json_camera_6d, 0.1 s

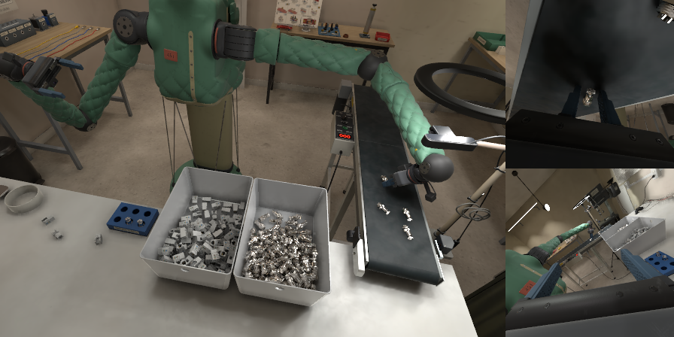R -595 -285 865, 97 24 -7, -24 89 -38, 110. L 521 56 1012, -19 27 94, -96 17 -24, 32. Base. Camera 822, 5 -71 -70
{"right": {"position": [-0.595, -0.285, 0.865], "rotation": [0.027, -0.382, -0.924, -0.245, 0.894, -0.377], "gripper": 0.110}, "left": {"position": [0.521, 0.056, 1.012], "rotation": [0.225, 0.947, -0.229, -0.956, 0.169, -0.241], "gripper": 0.032}, "base": [0.000, 0.000, 0.000]}

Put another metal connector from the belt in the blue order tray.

{"right": {"position": [-0.595, -0.285, 0.865], "rotation": [0.026, -0.383, -0.923, -0.244, 0.893, -0.378], "gripper": 0.110}, "left": {"position": [0.521, 0.056, 1.012], "rotation": [0.225, 0.948, -0.227, -0.956, 0.169, -0.241], "gripper": 0.000}, "base": [0.000, 0.000, 0.000]}
